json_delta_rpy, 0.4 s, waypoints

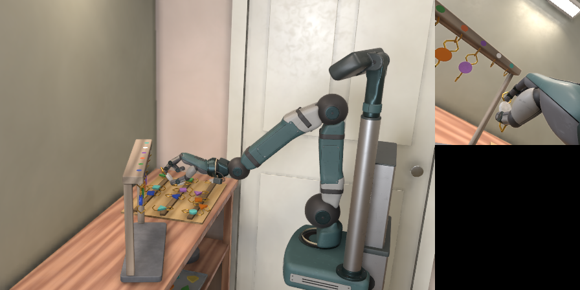R 564 108 210, 74 25 -63, 66 -5 75, 14, tips 15 25 125, 16 66 125, 6 44 68. Base. Camera -97 1491 798, 32 -90 -30, -94 -34 3

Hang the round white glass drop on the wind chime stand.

{"arm": {"position": {"x": -20.7, "y": 56.3, "z": 50.0}, "rotation": {"roll": 5.8, "pitch": -14.7, "yaw": 6.2}, "grip": 0.00, "thumb": {"thumb_x": 0.3, "thumb_y": 3.1, "thumb_z": -1.3}, "index": {"index_x": -0.2, "index_y": -3.5, "index_z": -1.2}, "middle": {"middle_x": -0.1, "middle_y": 0.0, "middle_z": -0.1}}, "base": {"forward": -0.2, "left": 0.0, "turn_left": 0.0}}
